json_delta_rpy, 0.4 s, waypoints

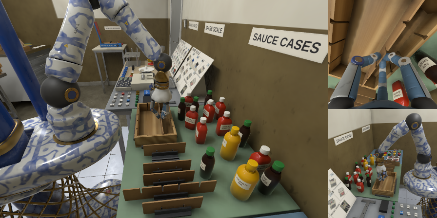R 419 -17 58, -3 1 -100, 95 -32 -3, 4, tips 0 -12 147, 7 5 146, -7 5 146. Base. Camera 180 -561 465, 36 77 -53, 91 -42 0

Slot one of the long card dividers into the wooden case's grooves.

{"arm": {"position": {"x": -3.1, "y": -6.5, "z": 21.8}, "grip": 0.18, "thumb": {"thumb_x": 0.0, "thumb_y": -11.3, "thumb_z": 0.0}, "index": {"index_x": 11.0, "index_y": 5.6, "index_z": 0.0}, "middle": {"middle_x": -12.0, "middle_y": 5.6, "middle_z": 0.0}}, "base": {"forward": 0.0, "left": -0.5, "turn_left": 0.0}}
